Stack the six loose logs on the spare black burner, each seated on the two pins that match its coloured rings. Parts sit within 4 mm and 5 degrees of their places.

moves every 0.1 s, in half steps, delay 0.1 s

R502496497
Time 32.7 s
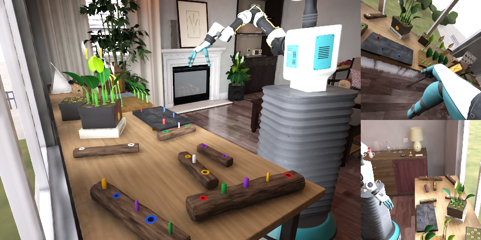C519 R531531597500600500401500484096t515488623i521606624m504606625r487607622l472604602e622455641

hold
R501498498
R502500501501498503500
R501502506
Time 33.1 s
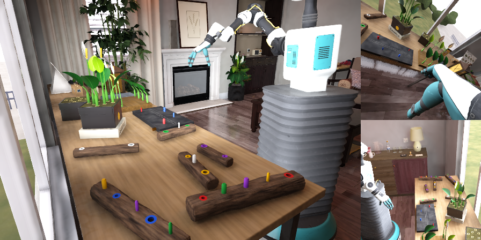C519 R531531597500600500401500484096t515488623i521606624m504606625r487607622l472604602e622455641

R501504506500496504500
R500504507500494504500
R500508507501494506500
R499510509502494508500
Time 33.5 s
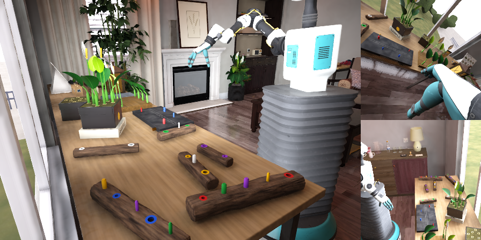C519 R531533599497600500402497480096t515488623i521606624m504606625r487607622l472604602e622461646

R499512509502494508500
R499512509501492510500
R497514508501492510500
R496514507500494512500
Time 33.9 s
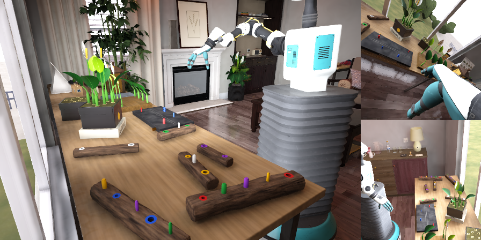C519 R530536601491600500403491476096t515488623i521606624m504606625r487607622l472604602e624474653

R494516506501496513500
R495516504500496514500
R494516501500496514500
R493516500500498514500
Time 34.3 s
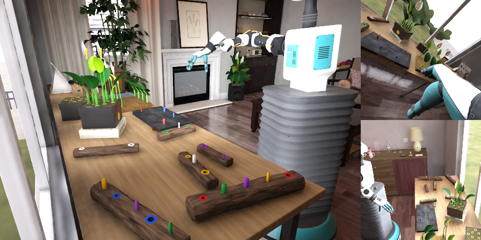C519 R529539603482598500405483473096t515488623i521606624m504606625r487607622l472604602e625493659

R494516498501500513500
R493516496501500513500
R494514494500500512500e501608487
R495512492500502512500e500612478
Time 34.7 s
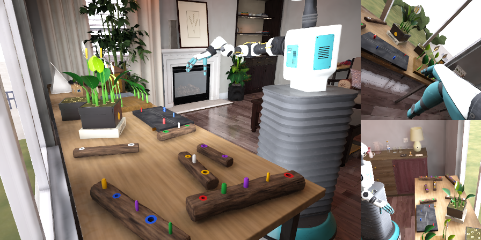C519 R527543604473596501408474472096t515488623i521606624m504606625r487607622l472604602e626513659

R494510491498504511500e498604473
R495510492501504510500e500580474
R496510491499504509500e498570473
R499506490500504507500
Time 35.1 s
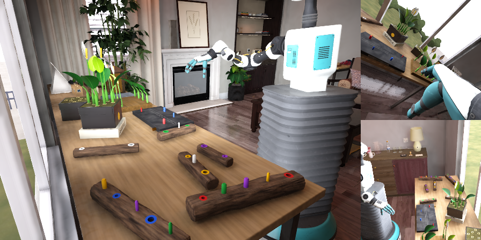C519 R526546603466594501409467474096t515488623i521606624m504606625r487607622l472604602e626534655

R498506492500504504500
R498504492500504504500
R498504492
R500500493501502503500
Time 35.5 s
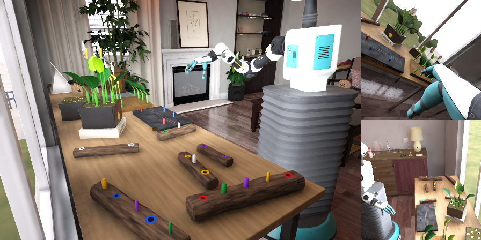C519 R525547602463593501410464477096t515488623i521606624m504606625r487607622l472604602e625545649

R500498496
hold
hold
hold
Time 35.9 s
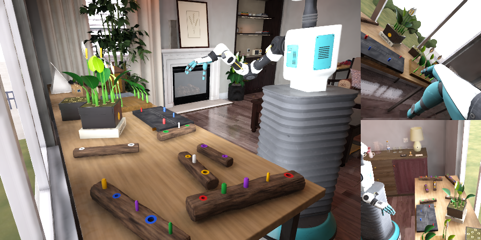C519 R525548601462593501410463477096t515488623i521606624m504606625r487607622l472604602e625549647

hold
hold
R500494493
R501494491
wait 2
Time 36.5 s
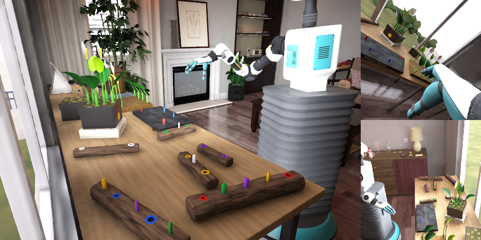C519 R525547601462593501410463477096t515488623i521606624m504606625r487607622l472604602e624551645

hold
B501500501
B504502507
B510506516
B517510528
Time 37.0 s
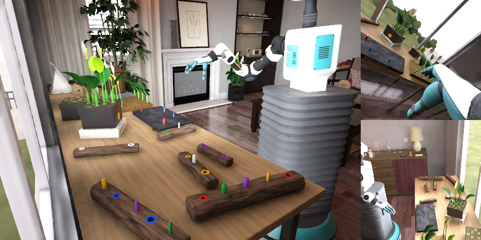C519 R525547600462592501410463477096t515488623i521606624m504606625r487607622l472604602e623551644

B523514538
B529518548
B534522556
B539525564
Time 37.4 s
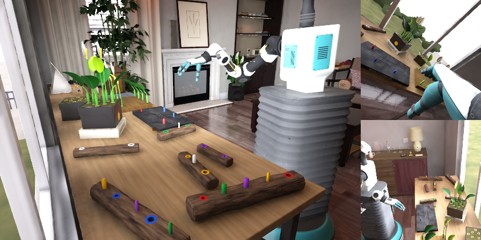C519 R511547579462593497413463468096t515488623i521606624m504606625r487607622l472604602e604551632

B543528572
B546530577
B547532580
B549533583
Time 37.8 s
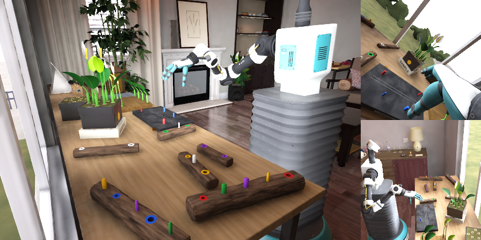C519 R489548527464593489422464449096t515488623i521606624m504606625r487607622l472604602e563551596

B550534586
B549534584
R502496497 B548533583
B547532580
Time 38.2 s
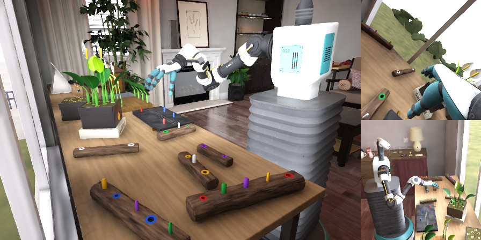C519 R479548475467593482435464434096t515488623i521606624m504606625r487607622l472604602e541551564

B544529575
B541527569
B537524563
B533521554
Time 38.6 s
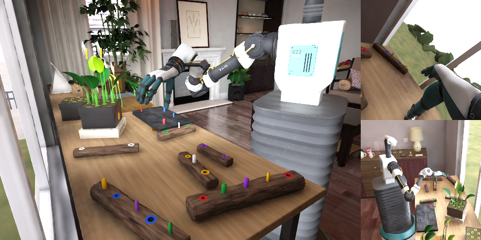C519 R481547421472593475451464421096t515488623i521606624m504606625r487607622l472604602e522550522

B528517546
B522513536
B515509525
B508505514
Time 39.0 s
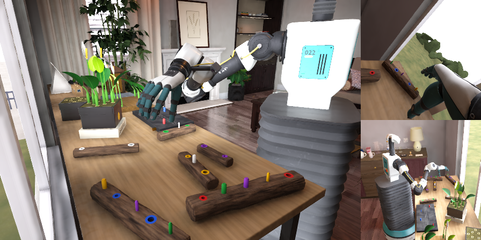C519 R489547387476593471462464415096t515488623i521606624m504606625r487607622l472604602e514550493

hold
hold
hold
hold
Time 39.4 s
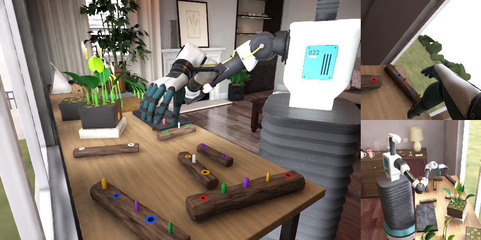C519 R490547382476593470464463414096t515488623i521606624m504606625r487607622l472604602e514550488

hold
hold
hold
hold
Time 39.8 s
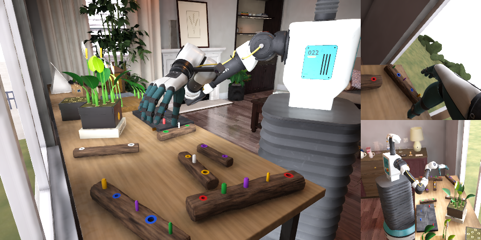C519 R490547382476593471464464414096t515488623i521606624m504606625r487607622l472604602e514551488

R499498494502502501500t500504501i500496501m500495500r500495500l500497502
R491500487504504500500t500512501i500488501m500488500r500488500l500491505
R474504469509506496500t500510501i500486501m500488500r500488500
R459508457513508494500t500512500i500489500m500488500r500488500l501491504
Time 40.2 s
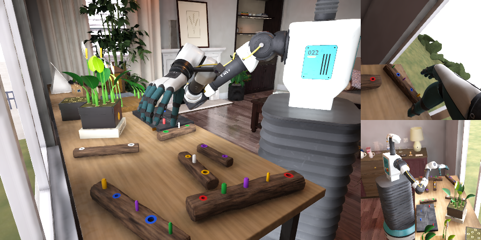C519 R489548381476593473463465414087t515496624i521597626m504598625r488598622l472599605e518560476

R456518446519510496500t500506501i500499500m500499500r500494500
R464528441524514499500t501520500i500492500m500495500r500496500l500496502
R472536437527518498500t500507500i500497500m500498500l500498501
R474544429531522500500t500497499i500499500m500498500
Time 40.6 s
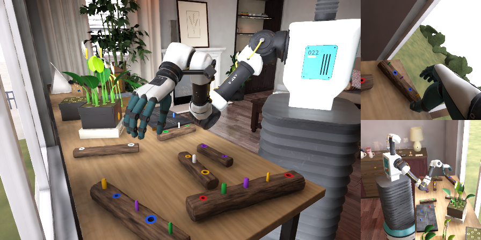C519 R481552372478596485456476413070t515507625i521590626m504592625r488590622l472592608e527567451

R475554425535524501500t499492500i500502500m500499500
R479558425537524502500t500495500m500499500
R480556430534524503500
R487544446526518504500
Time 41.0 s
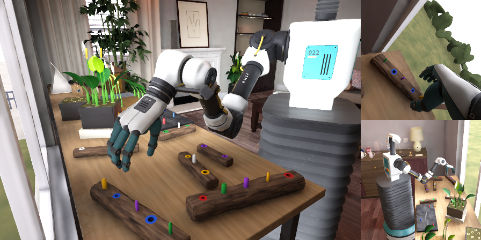C519 R475563358480597511443497418068t515505625i521588626m504589625r488589622l472591609e540562422

R490534463518514505500
R495520482511508502500
R497510493504504500500
hold
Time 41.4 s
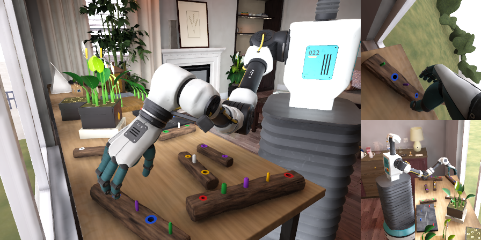C519 R473570350481594527435508424068t515506625i521588626m504589625r488589622l472591609e543555411

hold
hold
R503496499
hold
R502510501
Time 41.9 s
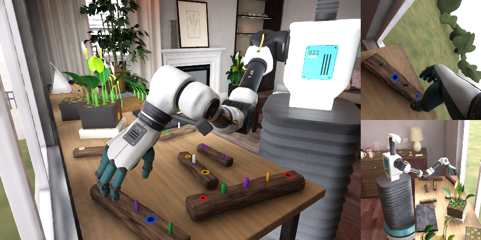C519 R473571350481594527435509425068t515506625i521588626m504589625r488589622l472591609e543554411

R501530503501502503500
R500556504
R502570504
R503572502
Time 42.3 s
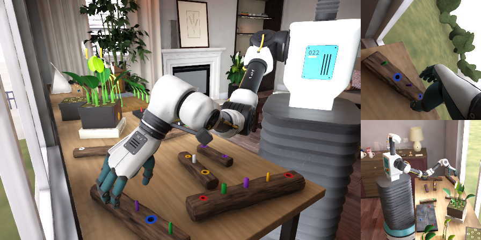C519 R472577350480594528434508425068t515506625i521588626m504589625r488589622l472591609e544557412

R503562502
R502540501
R502516501
hold
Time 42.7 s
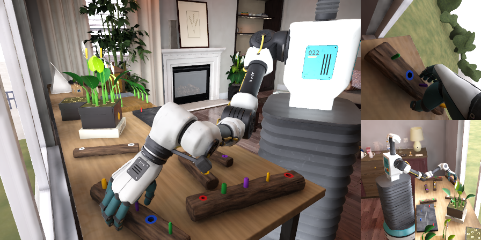C519 R473591350480594528434509425068t515506625i521588626m504589625r488589622l472591609e546561415

hold
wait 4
R502494504
hold
hold
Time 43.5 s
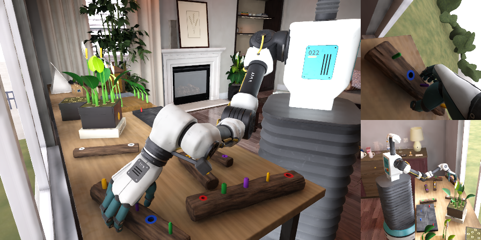C519 R472591350480594528434508425068t515506625i521588626m504589625r488589622l472591609e546561415

hold
Rt500506500i500494500m500493500r500493500l500493501
Rt500510500i500489500m500488500r500488500l500488500
R502496501t500510500i500489500m500488500r500488500l500489500
Rt500510500i500489500m500488500r500488500l500490499
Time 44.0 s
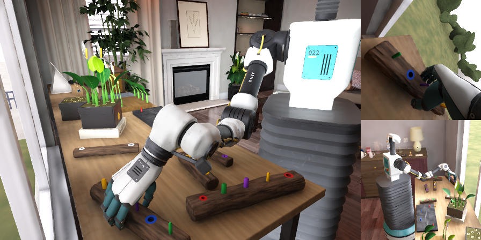C519 R472591350480594528434508425053t515512625i521580626m504580625r488580622l473581609e546561415

Rt500509500m500500499r500495500l500495500
Rt500505499i500497499m500499499r500499500
Rt501518496i500493498m500497498r500498499l500499500
Rt502529493i500486497m500492499r500496499
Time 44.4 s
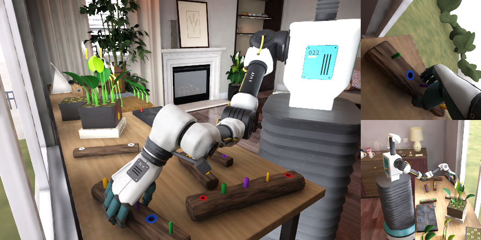C519 R472591350480594528434508425047t515515625i521576626m504577625r487576622l473574609e546561415

Rt502531492i499484496m500492498
Rt501531492i499481496m500489498l500497500
Rt501531492
hold
hold
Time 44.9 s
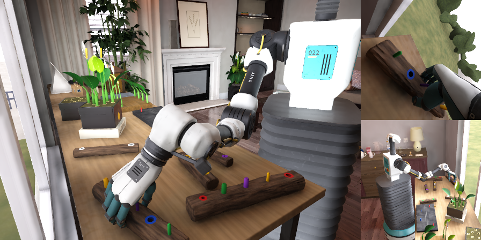C519 R472591350480594528434508425044t516516624i521576625m504576625r487575622l472571609e546561415

R502492501
R502474501
R503452502499496502500
R509426508499482502500
R516416520500466500500
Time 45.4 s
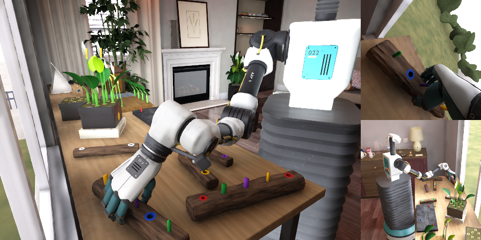C519 R472587350480594528435508425044t516516624i521576625m504575625r487575622l472571609e546560415

R522420528500454500500t500532491r501496499
R527436532500448500500
R531452534501444498500r500497500
R532458535501444498500
